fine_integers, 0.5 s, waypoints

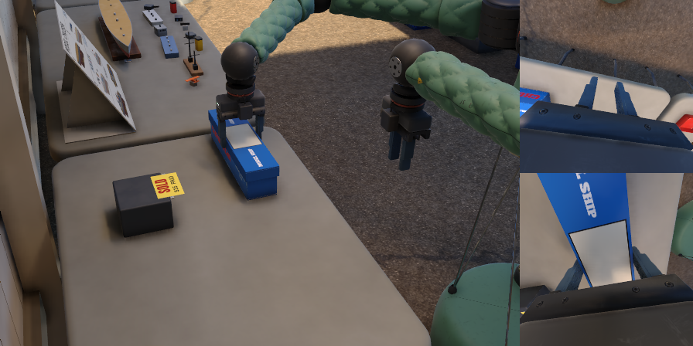R 725 -455 72, 1 0 -100, -98 20 -1, 81. L 580 -52 182, 0 0 -100, 20 98 0, 32. Camera 1358 709 836, -43 -72 -55, -86 51 0
72457,-45470,7193,-19834,24252,-96,8132,58016,-5221,18198,-3217,-31242,58,3209

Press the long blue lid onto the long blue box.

72434,-45493,6277,-19827,24243,-92,7528,57985,-5171,18222,-3211,-31238,57,3209
